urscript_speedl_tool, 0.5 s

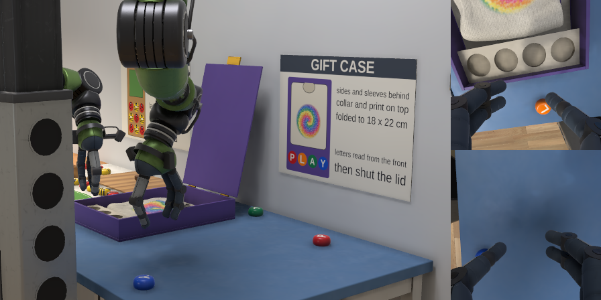R -131 347 1363, 2 100 8, 65 -8 75, 50, tips 0 -34 146, 12 33 147, -12 33 147. L -310 344 1624, 1 100 -1, 40 -2 -92, 51, tips 0 34 145, 12 -33 147, -12 -33 146. Base. Camera 454, 0 16 99, 100 0 0

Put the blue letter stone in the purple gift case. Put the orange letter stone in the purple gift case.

speedl(in_tool([-0.066, -0.096, 0.013, 0.05, -0.05, -0.09]), a=5) # right
rq_move(153) # right
set_thumb([0.000, 0.000, 0.000]) # right
set_index([0.000, 0.000, 0.000]) # right
set_middle([0.000, 0.000, 0.000]) # right
speedl(in_tool([-0.065, 0.061, 0.026, 0.02, 0.00, 0.63]), a=5) # left
rq_move(153) # left
set_thumb([0.000, 0.000, 0.000]) # left
set_index([0.000, 0.000, 0.000]) # left
set_middle([0.000, 0.000, 0.000]) # left
set_base([0.000, 0.000, 0.000])
